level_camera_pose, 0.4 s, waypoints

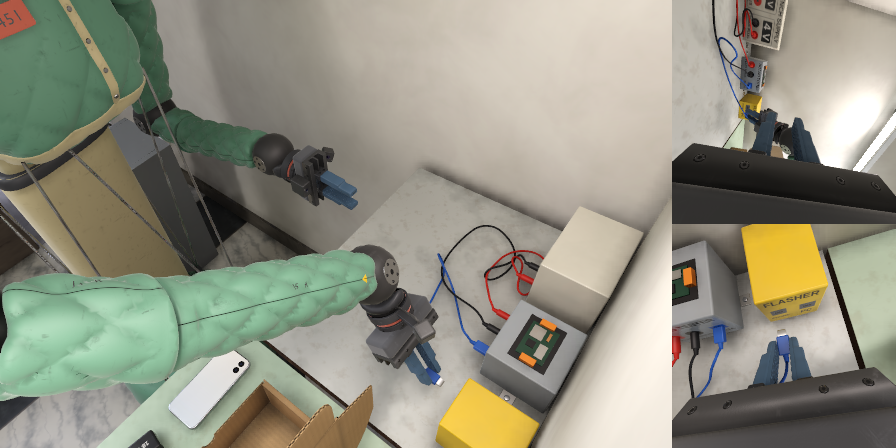R 86 748 331, 42 84 -35, -65 0 -76, 16. L -29 637 630, 75 0 -66, 0 -100 0, 24. Base. Camera 810, -6 75 66, 100 9 0
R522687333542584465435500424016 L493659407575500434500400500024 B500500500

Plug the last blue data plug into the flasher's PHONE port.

R524690330542584465436500423000 L493659408575500434500400500024
